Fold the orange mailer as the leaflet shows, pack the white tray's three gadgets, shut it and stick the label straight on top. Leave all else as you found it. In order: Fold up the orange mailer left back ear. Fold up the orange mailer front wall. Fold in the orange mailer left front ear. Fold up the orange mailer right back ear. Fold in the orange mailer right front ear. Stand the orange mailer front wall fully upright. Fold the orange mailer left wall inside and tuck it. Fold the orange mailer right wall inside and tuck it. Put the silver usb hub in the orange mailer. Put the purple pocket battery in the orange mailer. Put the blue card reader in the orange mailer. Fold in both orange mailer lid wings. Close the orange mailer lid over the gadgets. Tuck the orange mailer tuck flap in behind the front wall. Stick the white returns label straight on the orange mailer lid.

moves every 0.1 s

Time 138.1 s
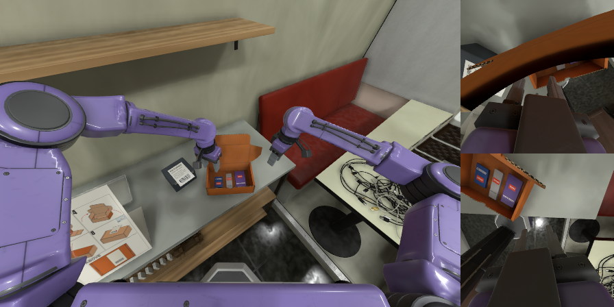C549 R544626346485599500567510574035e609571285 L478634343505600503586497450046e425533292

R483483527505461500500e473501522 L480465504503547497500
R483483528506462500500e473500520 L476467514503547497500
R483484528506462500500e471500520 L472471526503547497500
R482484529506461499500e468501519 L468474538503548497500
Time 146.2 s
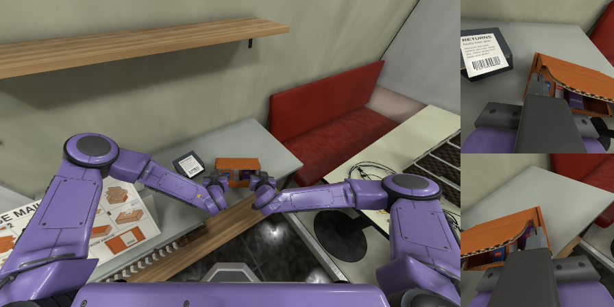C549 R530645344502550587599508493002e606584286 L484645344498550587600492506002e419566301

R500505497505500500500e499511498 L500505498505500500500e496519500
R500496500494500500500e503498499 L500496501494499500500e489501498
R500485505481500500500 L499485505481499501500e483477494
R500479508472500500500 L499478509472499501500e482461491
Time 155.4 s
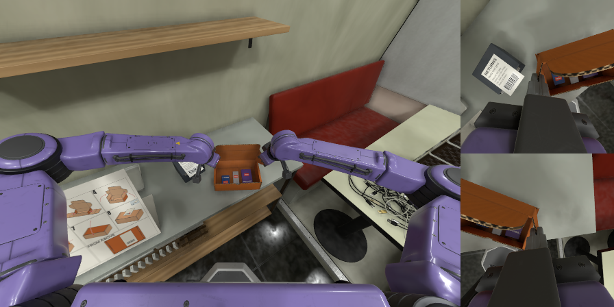C549 R536632351492589544587485547002e611571283 L478632348504589545592514464002e402558294

R485502499498540514500e485499514 L514501501500464487500
R486502499499538513500e484499514 L514501501501465488500
R488502500499531511500e486500512 L511501501501472490500
R492503501501522508500 L508502501503480493500
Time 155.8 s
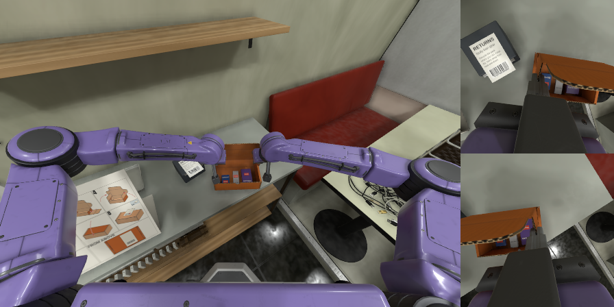C549 R531632350498589546600499505002e606571287 L483632348498589545600500505002e409557297

R496509498511512505500 L504509498512489496500e505504503
R499517494522505503500 L502516494523495499500e505509504
R501524491530502502500 L501523491531499501500e507515506
R501526490532501502500 L501525489533500501500e515522509
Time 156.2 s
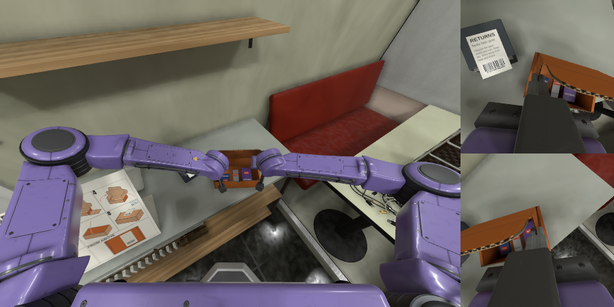C549 R530636349499577564600505495002e607575286 L484637347495577563599495513002e412559298

R501526491532500502500 L501526491532500501500e518530510
R501525493529500502500 L501524493530500500500
R500521495523500501500e499523497 L500520496524500500500e516536507
R500515496517500501500e496522497 L500514497517500500500e510531502
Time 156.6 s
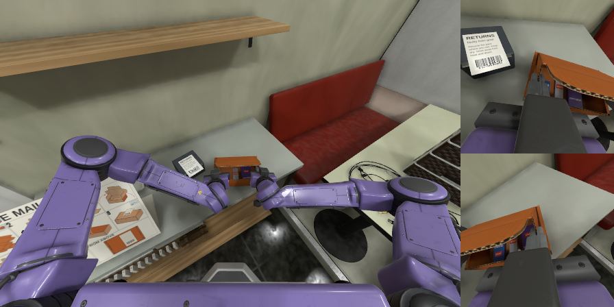C549 R530644347498550587600508498002e608586284 L484644344495550586599492511002e418569301

R500509497 L500508498510500500500e504520501
R500503499503500500500 L500502499503500500500e498511499
R500493502490501500500 L500492502491500500500e488493497
R500484505479501499500e502488501 L499483505479500499500e481475494
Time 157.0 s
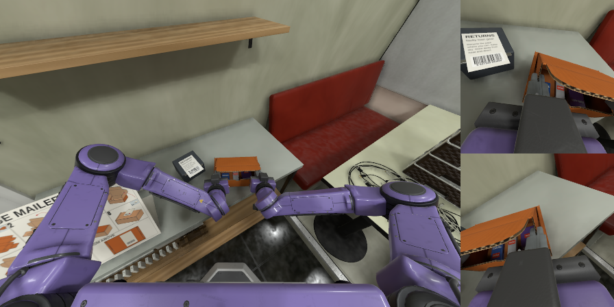C549 R530646347498545589600508498002e607588284 L484646344495546589599492510002e417574301

R500477509469501499500e504464506 L499476509470500499500
R500475511467500499500 L499474511468500498500
R500480510476500500500 L501479509476500498500e490468493
R500489506487500500500
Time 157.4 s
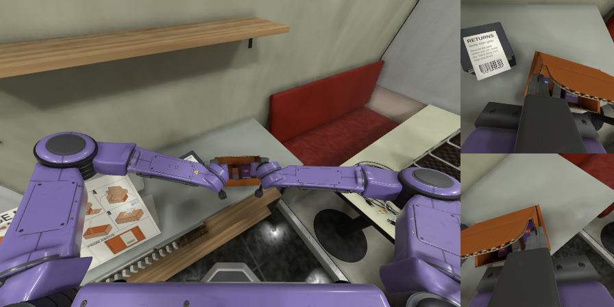C549 R530638350499573568600506496002e608577286 L484638347496573568599494512002e411562299

R500496502 L501495502
hold
hold
L500499500
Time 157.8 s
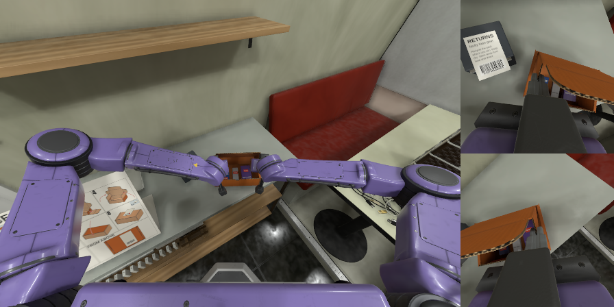C549 R530637350498576565600506496002e607575286 L484637348496576565599494513002e411560298

R500500500500501500540
R500500500500501500540
R500500500500500500539
hold
